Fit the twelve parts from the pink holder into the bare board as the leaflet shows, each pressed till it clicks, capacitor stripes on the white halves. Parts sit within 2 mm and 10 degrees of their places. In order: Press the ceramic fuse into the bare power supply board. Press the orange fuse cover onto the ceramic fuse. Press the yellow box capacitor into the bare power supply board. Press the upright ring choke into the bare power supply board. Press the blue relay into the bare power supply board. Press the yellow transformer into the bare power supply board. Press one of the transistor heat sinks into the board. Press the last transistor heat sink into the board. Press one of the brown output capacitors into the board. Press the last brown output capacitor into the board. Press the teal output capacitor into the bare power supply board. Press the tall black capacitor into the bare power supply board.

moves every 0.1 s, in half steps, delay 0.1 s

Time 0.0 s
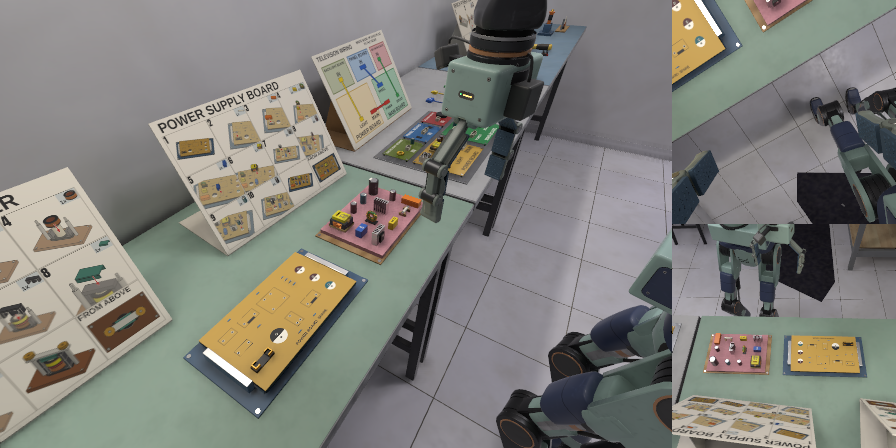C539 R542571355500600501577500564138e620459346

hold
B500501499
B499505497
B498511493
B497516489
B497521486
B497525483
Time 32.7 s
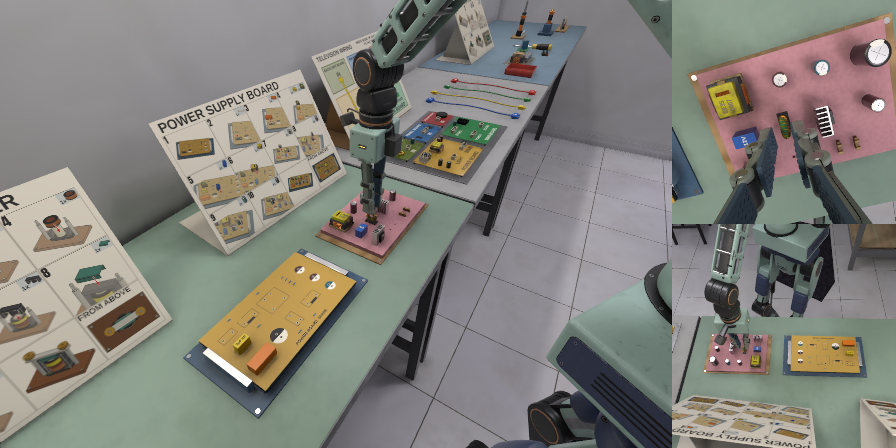C539 R517613412500600499557500582019e556486357

R501524501
R501532501
R500532500
R500524500
R499512501
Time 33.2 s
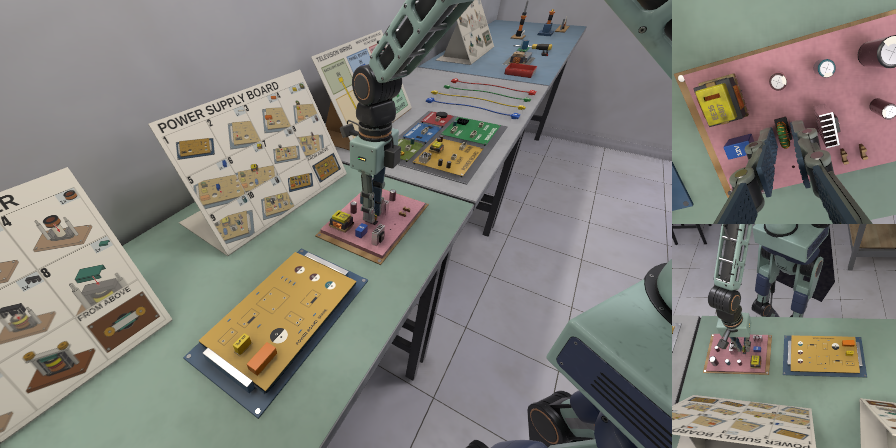C539 R517620412501600500557500582019e553489359

hold
R500502500501500501481
hold
hold
hold
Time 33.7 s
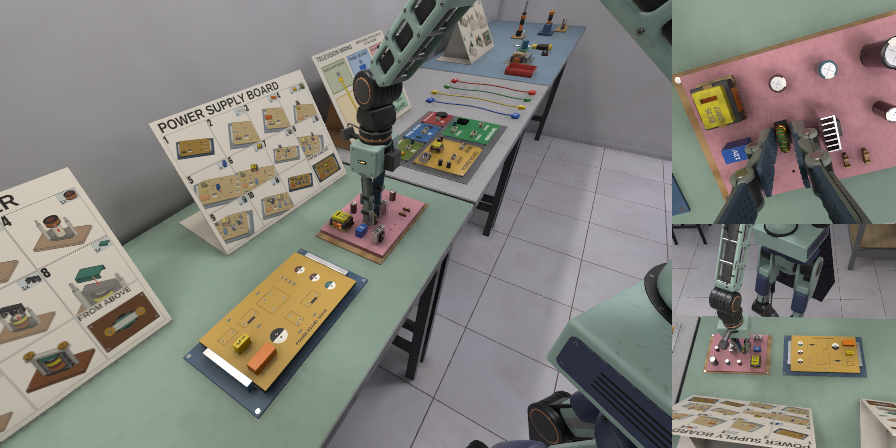C539 R517621412500600501557500582019e553490359

hold
hold
hold
hold
R500498500
R499484499
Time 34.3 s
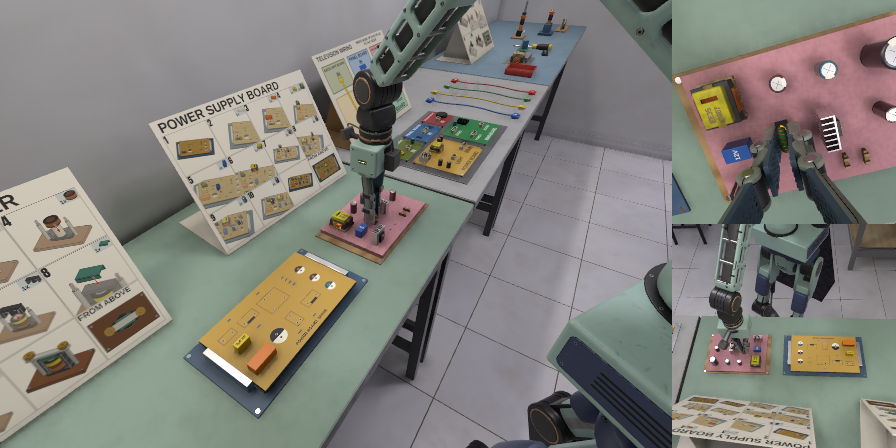C539 R517621412500600501557500582010e553490359

R495468493500496500500
R481450474499486499500
R461442453499474499500
R441446432500460500500
R426458415500450500500
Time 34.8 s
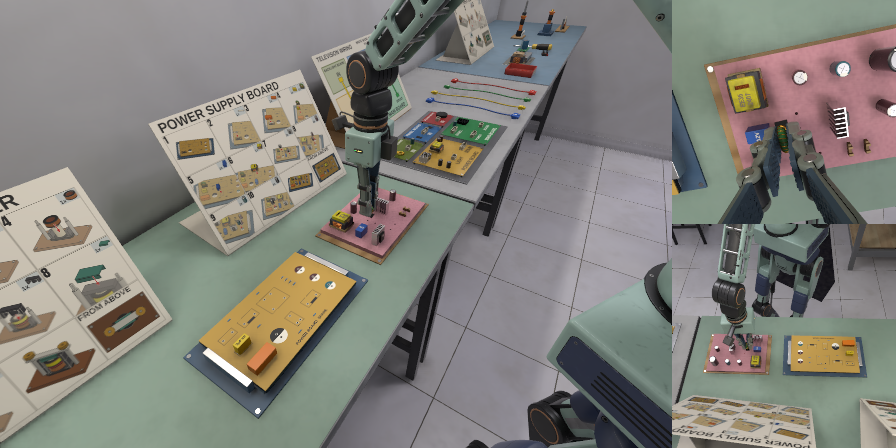C539 R513611407500600500548500588010e555484354

R420474407499444499500e480492457
R417486404499442499500
R418496406500444500500
R417498404499444501500
R417500404499444501500
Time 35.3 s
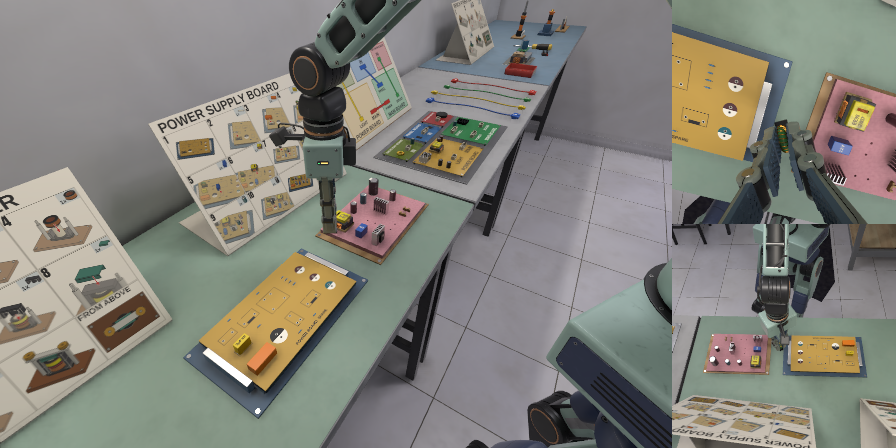C539 R491605383501600500499500600010e550482343

R417502404500442500500
R417504404500442500500
R417504407499444501500
R418512406499444501500
R420522407499446501500
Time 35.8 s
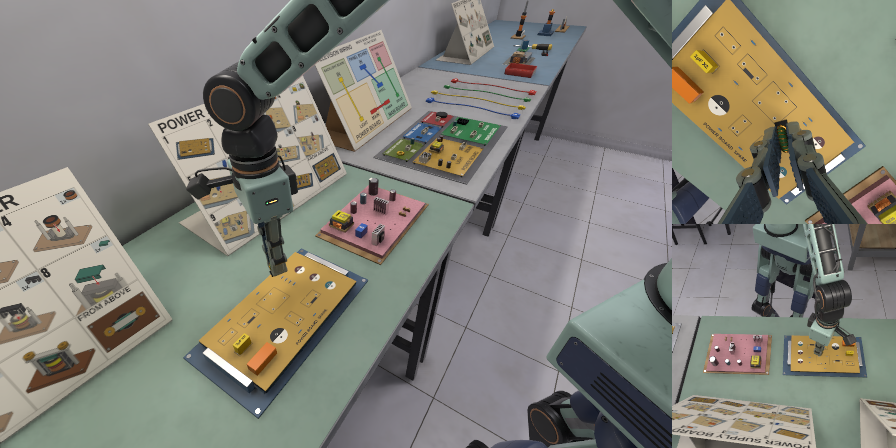C539 R471605359501600500452500588010e540489337

R429534418500452503500
R442540433500460503500
R464538459500476503500
R482530481499488501500
R494518495499496501500
